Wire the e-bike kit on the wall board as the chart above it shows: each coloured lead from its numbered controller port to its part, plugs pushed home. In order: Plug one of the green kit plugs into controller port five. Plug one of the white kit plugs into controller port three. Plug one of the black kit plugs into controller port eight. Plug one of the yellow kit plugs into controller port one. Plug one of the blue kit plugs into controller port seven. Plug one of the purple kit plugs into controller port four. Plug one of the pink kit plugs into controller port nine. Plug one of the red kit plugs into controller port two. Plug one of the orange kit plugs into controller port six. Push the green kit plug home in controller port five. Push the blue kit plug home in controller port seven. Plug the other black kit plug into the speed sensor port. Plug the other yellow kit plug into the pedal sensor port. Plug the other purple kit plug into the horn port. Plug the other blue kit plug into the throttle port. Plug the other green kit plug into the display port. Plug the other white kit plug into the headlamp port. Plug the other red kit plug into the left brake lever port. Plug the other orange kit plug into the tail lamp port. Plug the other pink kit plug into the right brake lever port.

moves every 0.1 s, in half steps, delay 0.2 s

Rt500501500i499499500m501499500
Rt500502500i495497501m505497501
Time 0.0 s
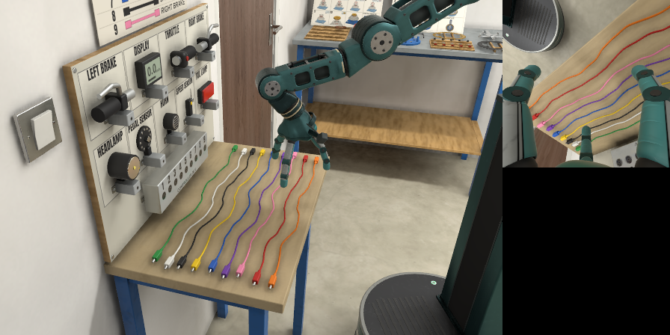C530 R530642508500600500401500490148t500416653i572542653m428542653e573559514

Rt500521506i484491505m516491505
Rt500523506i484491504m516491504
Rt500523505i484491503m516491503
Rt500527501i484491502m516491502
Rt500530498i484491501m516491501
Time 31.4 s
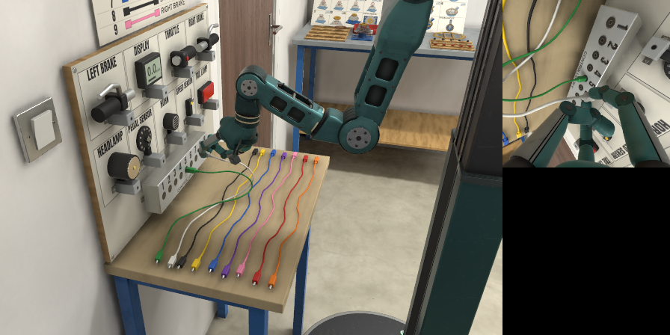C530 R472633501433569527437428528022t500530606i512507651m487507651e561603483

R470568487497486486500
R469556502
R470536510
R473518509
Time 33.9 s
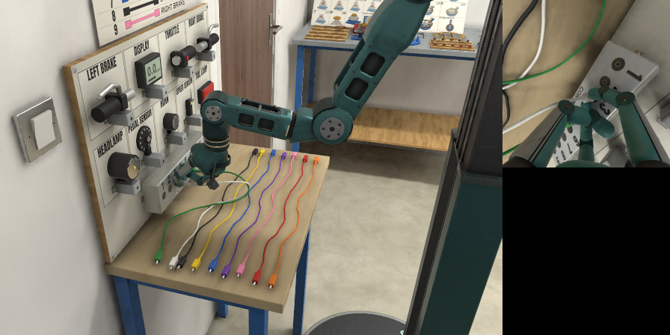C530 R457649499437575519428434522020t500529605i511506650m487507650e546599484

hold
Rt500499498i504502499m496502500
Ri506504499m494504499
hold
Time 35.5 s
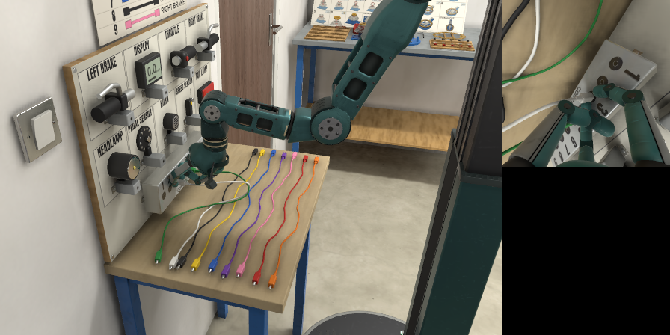C530 R456648499436575519429433521028t500530606i517510650m484509650e545598484

R533456472499484498500i501500500m498501500
R530458458499470498500i501501502m501500502
R519472449500462500500i501501503m503498502
R510486448502460499500m502499502
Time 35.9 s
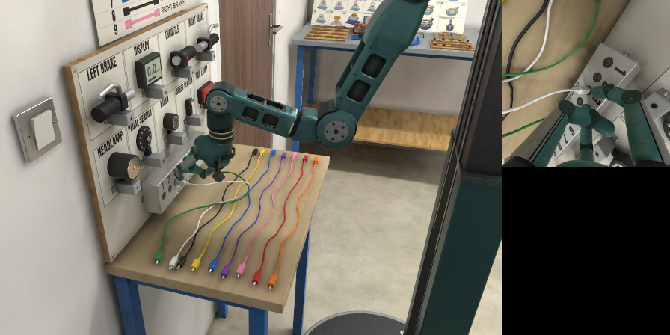C530 R461640494435575512426434514031t500530606i517510650m481511650e550600483

R502496449502460499500
R500496449500460500500
R502498449500460500500
R502498449500460500500
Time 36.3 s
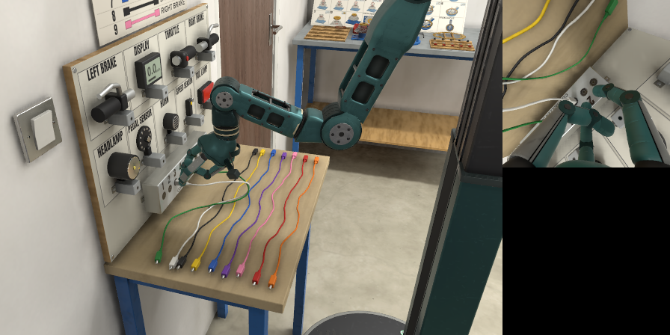C530 R462638483434575494425434492030t500530606i518510652m482510652e551601482

R502498449500460500500
R500498449500460500500
R500502449499460498500
R500504449499460498500
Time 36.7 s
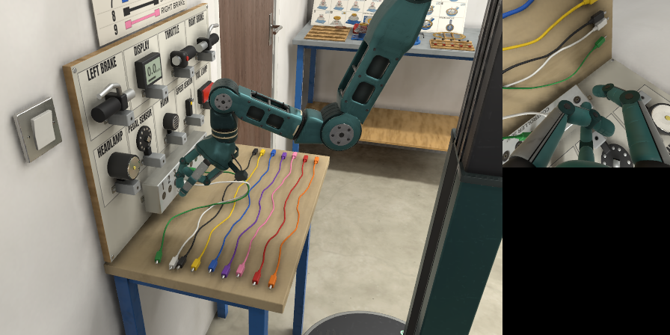C530 R463638472438575476431434471030t500530606i518510652m482510652e550600480

R499508452501460497500
R499510454501460497500
R498514456500460500500
R497518459500460500500
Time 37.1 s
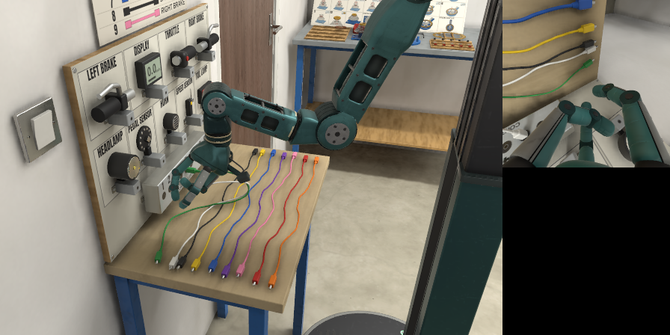C530 R463639461449576460441435452030t500530606i518510652m482510652e546599479

R497524459500460500500
R497528461500460500500
R496536468500460500500
R495544472501460497500
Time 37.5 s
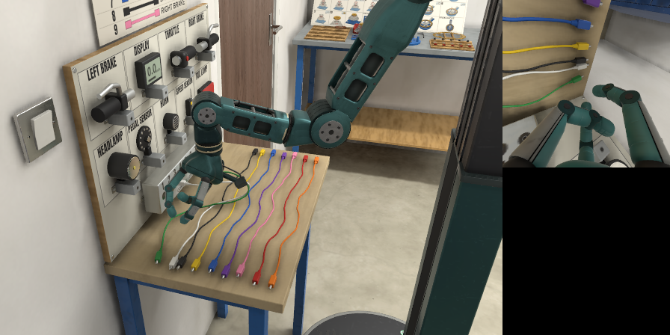C530 R463644452463576447457435437030t500530606i518510652m482510652e542597477

R496546480502466499500
R496542487500474500500
R496534493500482500500
R496524495500486500500
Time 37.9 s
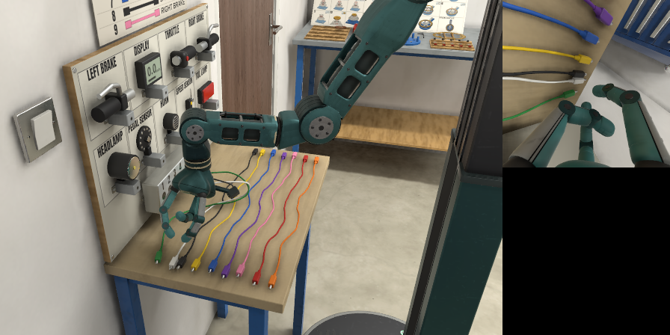C530 R462653448478576440473436428030t500530606i518510652m482510652e536594476

R499514498
hold
hold
hold
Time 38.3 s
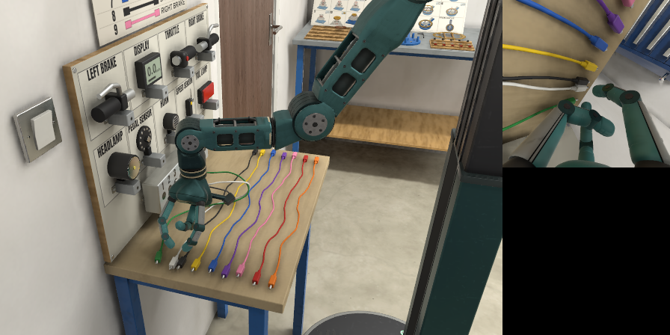C530 R462656447481576438478436427030t500530606i518510652m482510652e533592476

R504506499503500508500
R506512498506498517500
R508516497507498521500
R508514497507500521500
R506516498507500521500
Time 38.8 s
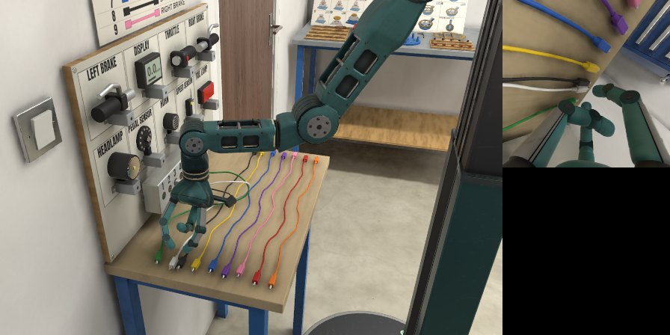C530 R462658447475576441484436425030t500530606i518510652m482510652e539595475

R504518499505500522500
R502520499506500523500
R502518499505500522500
R502512499504500513500
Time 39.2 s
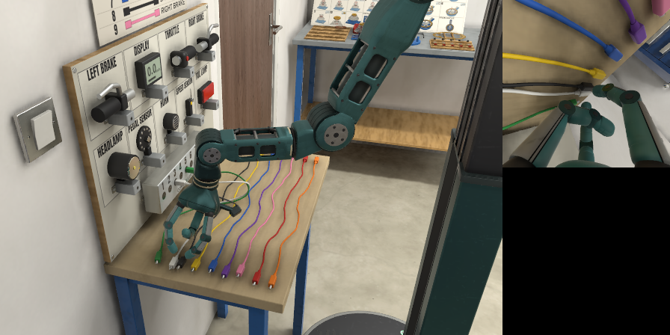C530 R463662446464574444494438422030t500530606i518510652m482510652e547599475

hold
R503502501i499500501
R504504501499500496500
R510504499498500494500i499500502
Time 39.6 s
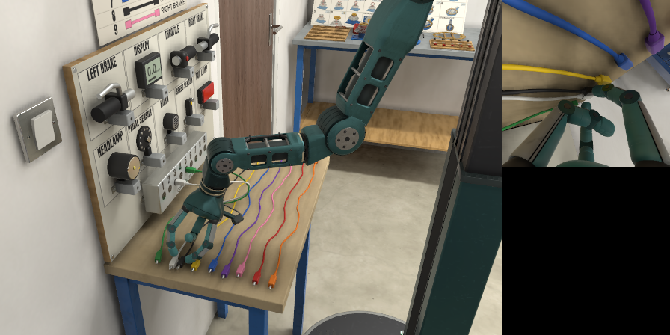C530 R463663446459573445497439421030t500530606i517510652m482510652e550600475

R514504497499500492500
R511506496496500482500i502501502
R504506499494500475500i505503501
R498506501492500477500i507504501
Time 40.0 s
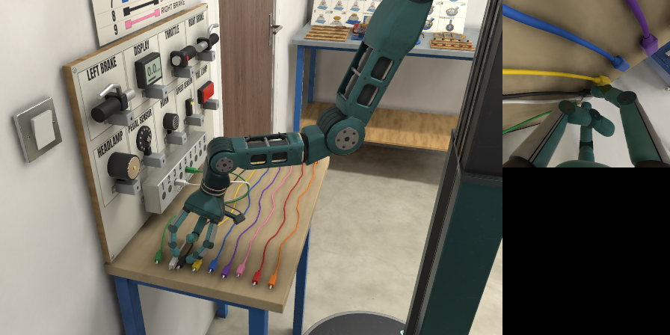C530 R465663446462574445495438421028t500530606i515508653m482510652e549600475

R494506502494500483500i503502499m501499501
R492508503496500482500i499500499m502499502
R491510503497500478500m503498502
R491512505499500485500m503498502
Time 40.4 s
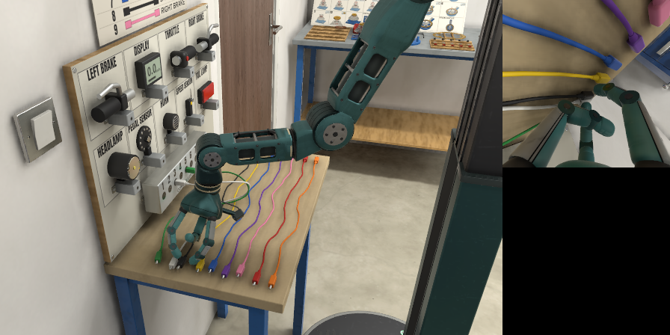C530 R465663446473575440486436425031t500530606i520511653m483510651e541596475

R491516505i498499499m500500502
R493520504502500493500m496502503
R496522506500502487500m491505504
R497522505500502487500m486508505
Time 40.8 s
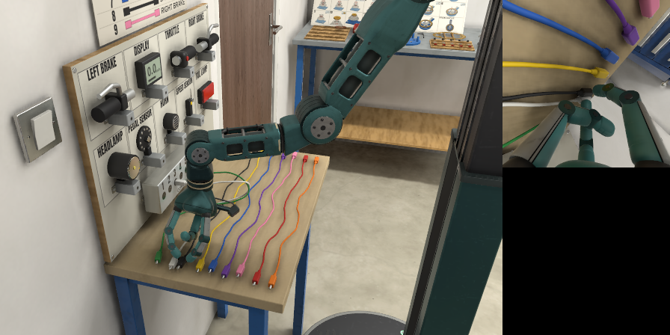C530 R463663446478576439483435426026t500530606i518510653m488507651e536593475

Rm485508505
Rm485508505
R498520501m486508504
Rm490506504
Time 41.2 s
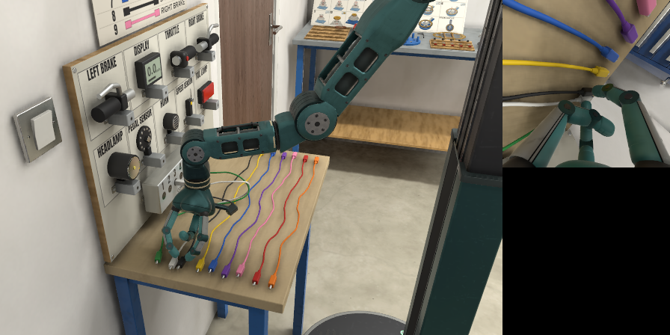C530 R463663447481576438480435427030t500530606i517510652m483510652e533592476

Rm498501502
Rm510494499
Rm509495499
hold
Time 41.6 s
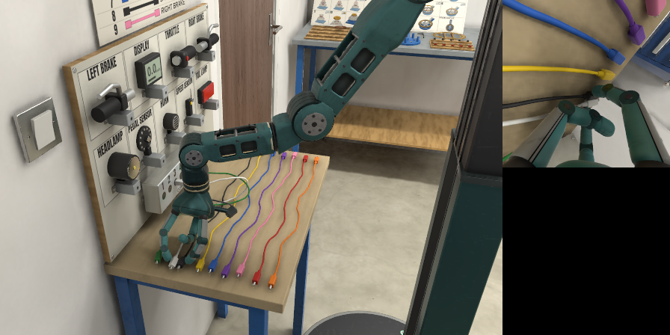C530 R462666447482577439478436426037t500530606i517510652m474515656e533592476

Ri500500501m504498500
Ri499499501m505497500
Ri497499500
Ri496497499m505497499
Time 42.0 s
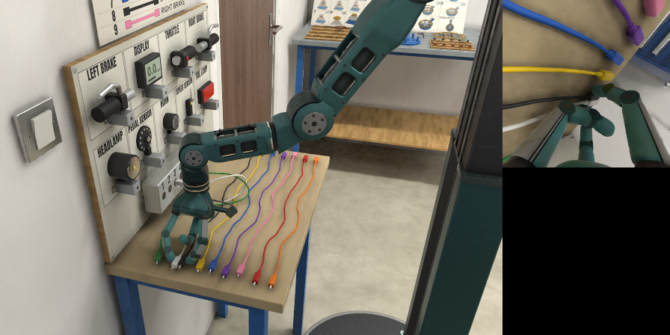C530 R463665447482577439478436426034t500530606i519511653m478513656e533592475

Ri494497498m505497499
Ri493496496m506497499
hold
Ri494496496m507496499
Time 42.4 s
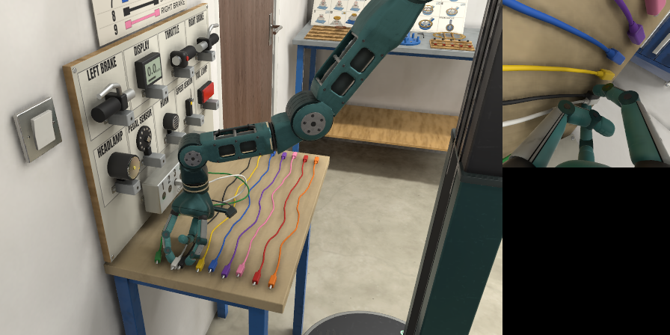C530 R463665447482577439478436426033t500530606i518510654m479512657e533591475

Ri495497496
Ri496498497
Ri498499498
Ri499499500
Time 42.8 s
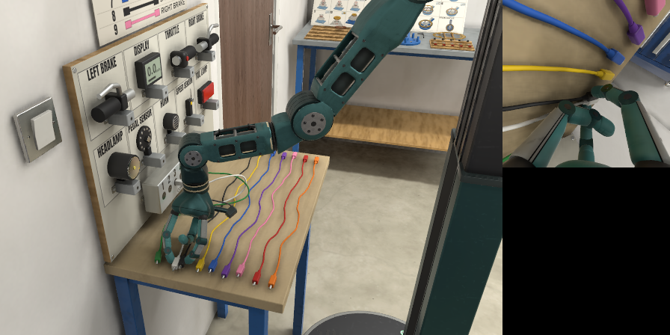C530 R463665447482577439478436426032t500530606i516509651m478513658e533591475

Ri499500502m507496498
Ri498499502m507496499
Ri496498502m507496499
Ri495497500
